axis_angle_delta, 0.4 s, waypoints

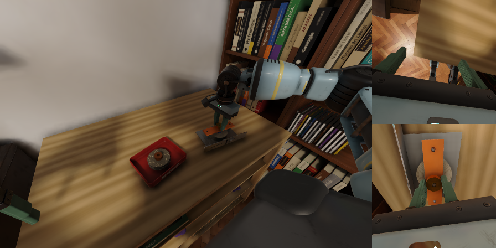R 501 -429 64, 0 0 -100, 100 1 0, 31. L 441 194 159, 0 0 -100, 0 -100 0, 110. Base. Head -35 40. Camera 213 -49 443, 63 -44 -64, -57 -82 0

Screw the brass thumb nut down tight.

right position: 0.0 0.0 -0.1; rotation: 0.02 -0.01 -1.00 41.4; gripper: 0.0
left position: 0.0 0.0 0.0
base: 0.0 0.0 0.0
